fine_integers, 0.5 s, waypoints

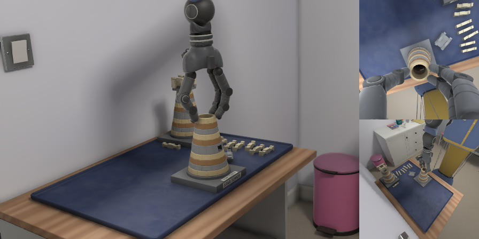R 640 -58 195, 0 0 -100, -42 -91 0, 43, tips 0 -34 176, 15 32 178, -15 31 178. Base. Camera -23 945 515, 58 -77 -27, -81 -58 -7
63973,-5809,19475,30616,-6819,-12,4296,0,-3369,17633,1517,3211,17783,-1517,3143,17783,0,0,0

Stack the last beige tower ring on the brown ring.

64000,-5817,19464,30626,-6821,-4,5455,0,-3992,17655,1517,3803,17804,-1517,3777,17803,62,35,-5
